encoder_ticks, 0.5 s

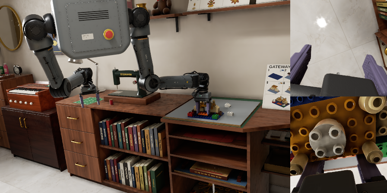R joints 0 0 85 88 -12 -88 -19, 87 -635 810, 0 0 -100, -81 -59 0, 56. L joints 15 -10 -28 79 -10 -97 39, 463 -12 889, 0 0 -100, 0 -100 0, 94. Torso joints 556. Base. Camera -1371 257 1367, 91 -33 -25, -36 -93 -9
2043,2051,3014,3050,1914,1042,1831,56,2221,1939,1734,2945,1935,946,2491,94,556,0,0,2048

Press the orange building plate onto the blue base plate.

2042,2053,3013,3041,1915,1050,1831,47,2221,1939,1734,2945,1935,946,2491,94,556,0,0,2048
